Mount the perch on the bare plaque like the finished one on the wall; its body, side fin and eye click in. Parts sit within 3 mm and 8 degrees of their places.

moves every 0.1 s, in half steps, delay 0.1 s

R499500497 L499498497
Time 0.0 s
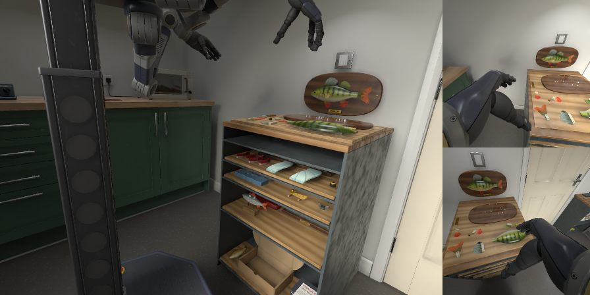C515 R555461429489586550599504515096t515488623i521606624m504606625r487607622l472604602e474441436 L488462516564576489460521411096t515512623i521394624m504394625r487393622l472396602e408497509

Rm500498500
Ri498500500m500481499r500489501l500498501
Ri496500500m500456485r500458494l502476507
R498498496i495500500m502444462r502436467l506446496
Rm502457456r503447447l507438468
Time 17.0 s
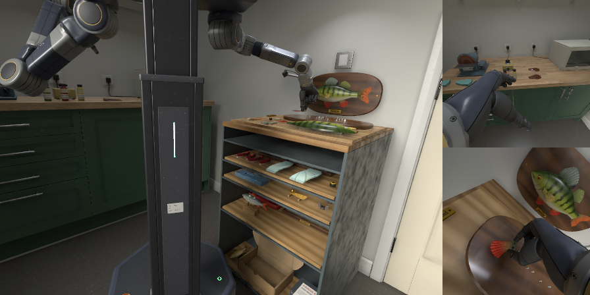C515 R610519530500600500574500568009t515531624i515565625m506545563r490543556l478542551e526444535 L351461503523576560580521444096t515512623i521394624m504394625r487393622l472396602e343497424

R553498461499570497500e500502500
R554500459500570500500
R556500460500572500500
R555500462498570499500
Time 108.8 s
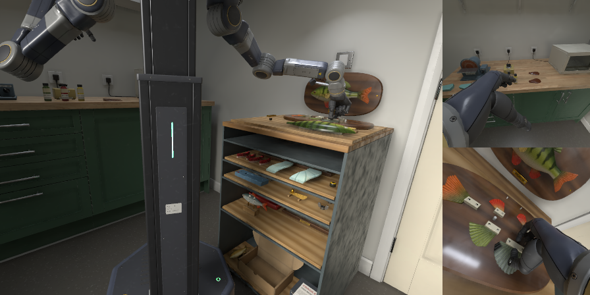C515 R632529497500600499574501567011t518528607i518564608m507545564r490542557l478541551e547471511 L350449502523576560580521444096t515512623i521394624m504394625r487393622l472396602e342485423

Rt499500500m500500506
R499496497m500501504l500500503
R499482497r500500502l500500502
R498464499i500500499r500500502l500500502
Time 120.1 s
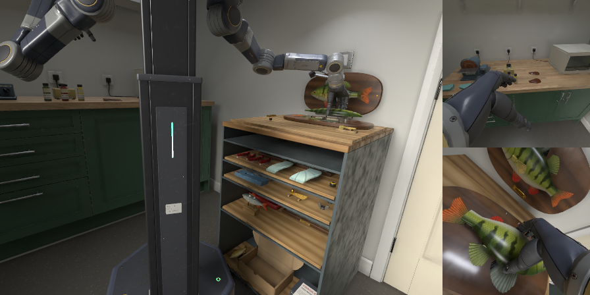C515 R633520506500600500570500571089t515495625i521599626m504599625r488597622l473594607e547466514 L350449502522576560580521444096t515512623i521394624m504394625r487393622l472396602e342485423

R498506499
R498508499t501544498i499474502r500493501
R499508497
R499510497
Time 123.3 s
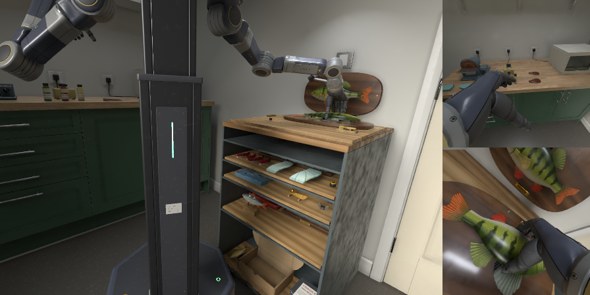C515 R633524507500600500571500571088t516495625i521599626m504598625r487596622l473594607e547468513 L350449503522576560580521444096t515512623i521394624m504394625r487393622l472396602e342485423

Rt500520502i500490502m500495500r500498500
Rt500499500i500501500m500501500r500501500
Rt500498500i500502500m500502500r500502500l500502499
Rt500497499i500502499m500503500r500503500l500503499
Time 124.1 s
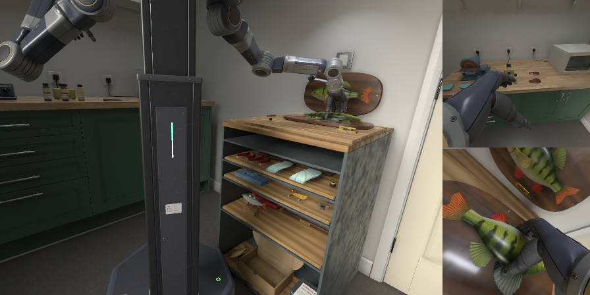C515 R633525506500600500571500571096t517490623i521604624m504604625r487603622l473599605e547468513 L350450502523576560580521444096t515512623i521394624m504394625r487393622l472396602e342485423

hold
R499496497t499500500
R499476497
R499452497
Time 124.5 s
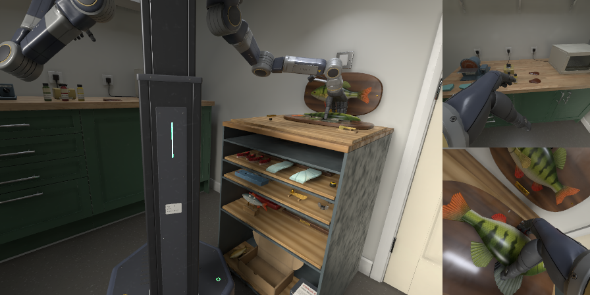C515 R633525507500600500571500571096t516485622i521608623m504609624r487609621l472607601e547468513 L350450503523576560580521444096t515512623i521394624m504394625r487393622l472396602e342485423

R499442497e504472512
R499448497e504472512
R499468497
hold
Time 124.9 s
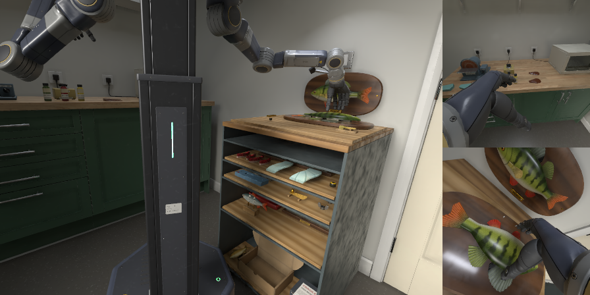C515 R633514507500600500571500571096t515486622i521608623m504609624r487609621l472607601e547463515 L350450502522576560580521444096t515512623i521394624m504394625r487393622l472396602e342485423

R499498497
hold
hold
Ri499500500m500493500r500499500
Rt500501500i497499500m500466495r500480501l501492504
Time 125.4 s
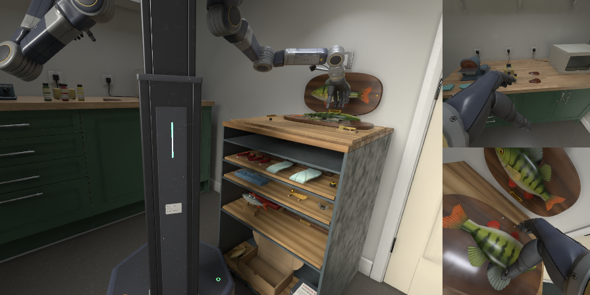C515 R633513507500600500571500571096t515486622i521608623m504609624r487609621l472607601e547463516 L350449502522576560580521444096t515512623i521394624m504394625r487393622l472396602e342485423

Rt500502501i495498501m501443475r501447488l503465506
Ri495498501m502446460r502435458l507437486
Rm501468457r502455449l506443461
Rr502482461l505468454
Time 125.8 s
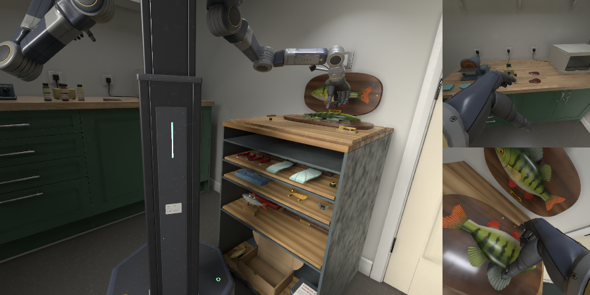C515 R633513507500600500571500571076t515487623i516607623m505549594r489546596l475555600e547463516 L350450502523576560580521444096t515512623i521394624m504394625r487393622l472396602e342485423

Rr501498485l501494470
Rm500500496l500500489
R499498497500502500500t500504501i500496501r500501495l500501497
R498498492500512500500t500512501i500488501
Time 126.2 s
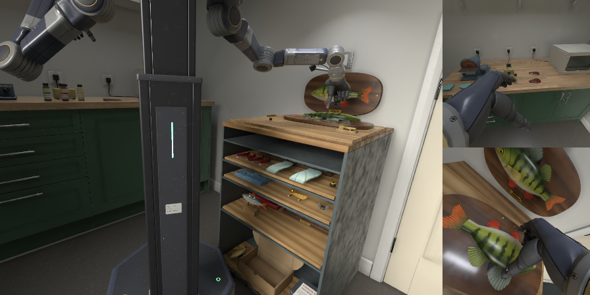C515 R633513507500600500571500570071t515488623i515604624m506544575r490540570l479539561e547463516 L350450502523576560580521444096t515512623i521394624m504394625r487393622l472396602e342485423

R495498482500526500500t500511501i500488500r500500497
R492500473500544500500t500513500i500492499
R490500464500560500500t500512500i500491499e459506528
R489500459500570500500t500513500i500487500e458502530
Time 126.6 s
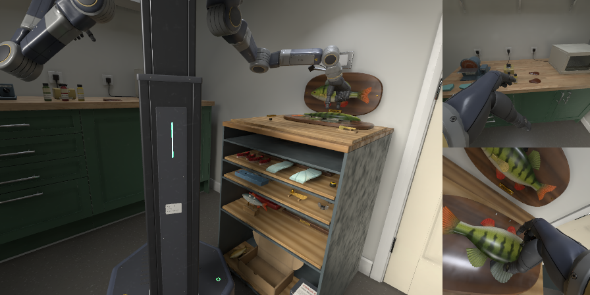C515 R632513502500600500586500550050t515502624i515590625m506544575r490540566l478539560e544464518 L350450502522576560580521444096t515512623i521394624m504394625r487393622l472396602e342485423

R489498456500572500500t500513500i500487500e459500528
R489500456500572500500t500512500i500487500e466500523
R489498459500574500500t500510500i500488500e471496519
R489500459500574500500t500509500i500489500e478496514
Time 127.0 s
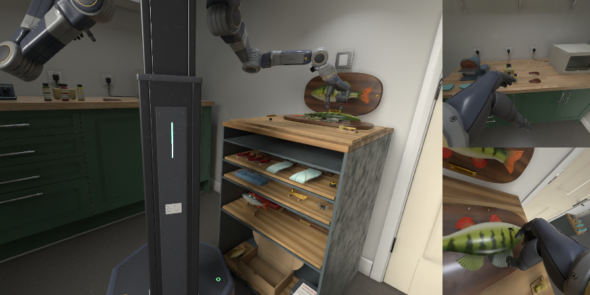C515 R630513493500600500600500498027t515517624i515575625m506544574r490540566l478539560e535464524 L350450502523576560580521444096t515512623i521394624m504394625r487393622l472396602e342485423

R489500459499574502500t500508500i500496500
R490500457499574502500t500505500i499498500
R492498458500574500500t501513497i502484496m500500499r500500498l501500499
R490500457500574500500t500501500i500497500m501500500r500500499
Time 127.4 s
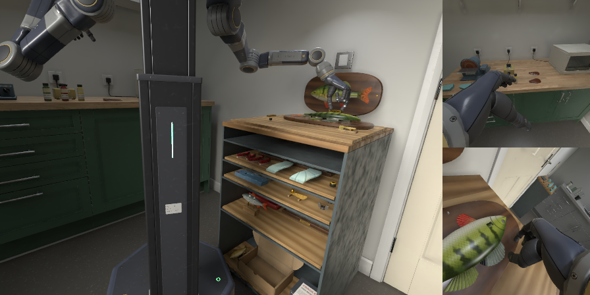C515 R627513485500600500583500445015t515525624i515568625m506544574r490540566l478539560e532464526 L350450502523576560580521444096t515512623i521394624m504394625r487393622l472396602e342485423

R490500457500574500500t501513497i502488497m500500499
R489500456500574500500t504530487i505474487m500500497r500501498l500500498e532498481
R489500456500574500500t500498501i499505501m500500501r500500501l500500501e542490477
R490500457500574500500m500500501l500500501e548486472
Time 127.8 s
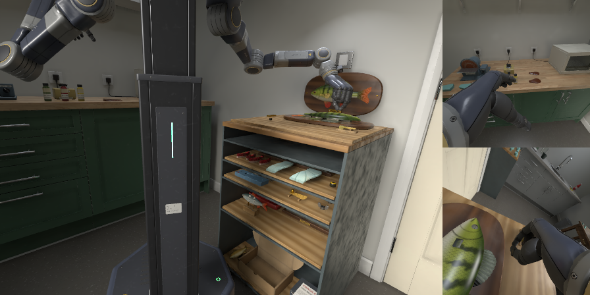C515 R625513476500600500542500409000t516541620i517551621m506544572r490540564l479539558e537465523 L350450502523576560580521444096t515512623i521394624m504394625r487393622l472396602e342485423

R490500457500574500500e555484465
R490498457500574500500e557482459
R489500456500574500500e560480451
R487500458502574501500e560476444
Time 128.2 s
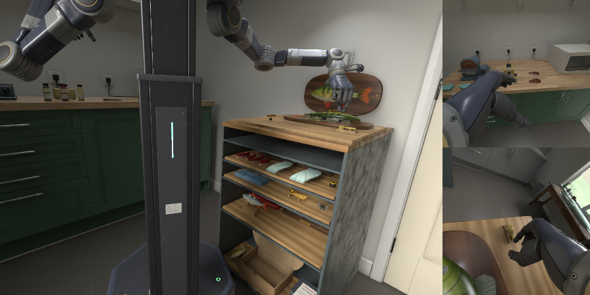C515 R623513467500600500487500401010t515529624i515564625m506544574r490540566l479539560e548462515 L350450502523576560580521444096t515512623i521394624m504394625r487393622l472396602e342485423

R489502459502572501500e557476437
R491508460500568500500e552476434
R490516464500560500500
R493524474501542498500
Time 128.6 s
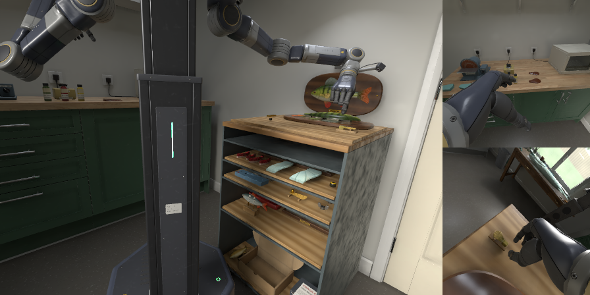C515 R620515458500600500438499421011t515528624i515565625m506544574r490540566l479539560e561457502 L350449502523576560580521444096t515512623i521394624m504394625r487393622l472396602e342485423

R496530485501522498500
R497522493500510500500
R497510498
R498502499
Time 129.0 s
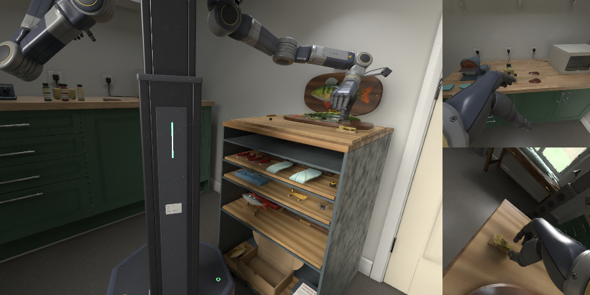C515 R620520455500600500426499432011t515528624i515565625m506544574r490540566l479539560e565457493 L350449502523576560580521444096t515512623i521394624m504394625r487393622l472396602e342485423

hold
hold
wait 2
R496518492
R491536489
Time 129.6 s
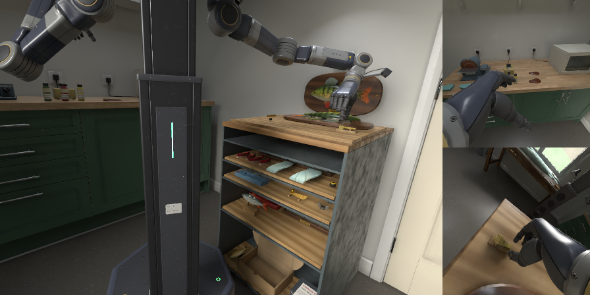C515 R620520455500600500427500432011t515528624i515565625m506544574r490540566l479539560e565458493 L350449502523576560580521444096t515512623i521394624m504394625r487393622l472396602e342485423

R491536492
R498526496
R499514497503500499500
hold
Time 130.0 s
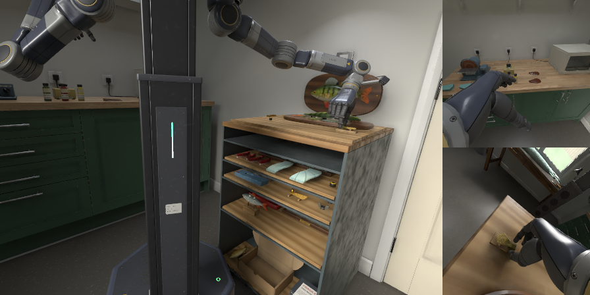C515 R619528454500600500427500432011t515528624i515565625m506544574r490540566l479539560e565461492 L350449502523576560580521444096t515512623i521394624m504394625r487393622l472396602e342485423

R498500499500500500500
Rt500505500i500497500
Ri500496500
R499498497t500505500
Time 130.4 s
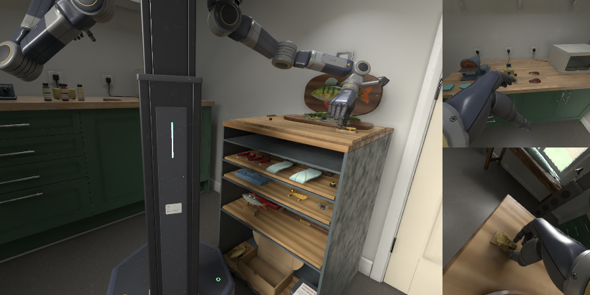C515 R619528454500600500427500432008t515530624i515564625m506544574r490540566l479539560e565461492 L350449502523576560580521444096t515512623i521394624m504394625r487393622l472396602e342485423

Rt499505500i500496500
Ri500496500
Rt500504500
Rt500501500i500499500
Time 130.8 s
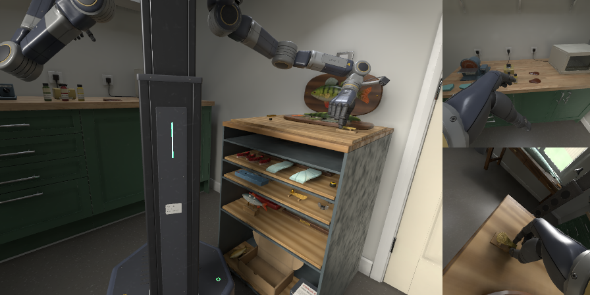C515 R619528454500600500427500432002t515535625i516560626m506544574r490540566l479539560e565461492 L350449502523576560580521444096t515512623i521394624m504394625r487393622l472396602e342485423

Rt501507498i501494498m500500499r500500499l500500499
Rt501512496i502489496m500500497r500500497l500500497
Rt501515495i502486495l501500497
Ri502487495m500500497r500500497
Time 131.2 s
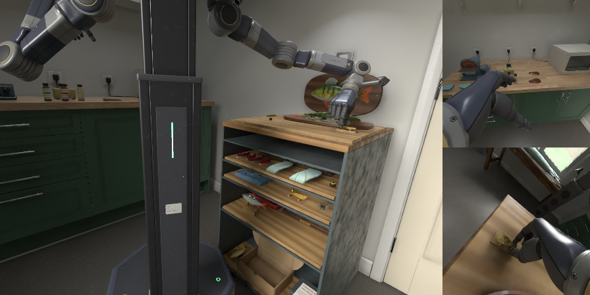C515 R619528454500600500427500432000t515536624i516558625m506544572r490540564l479539558e565461492 L350449502523576560580521444096t515512623i521394624m504394625r487393622l472396602e342485423

Ri502486495m500500497r500500497l501501498
Rt502514495m500500497l500500498
Rm500500497r500500497l500500498
Rm500500497r500500497l500500498
